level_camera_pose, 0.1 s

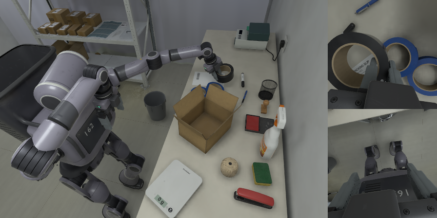R -262 583 521, 0 100 0, -31 0 -95, 94. L 241 792 973, 37 93 1, -83 34 -44, 22. Camera 915, -8 73 68, 99 11 0
R435646380500600500469500405094 L560698493537593501417534456022

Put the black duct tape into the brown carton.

R434646380 L560689486538592502420534451014
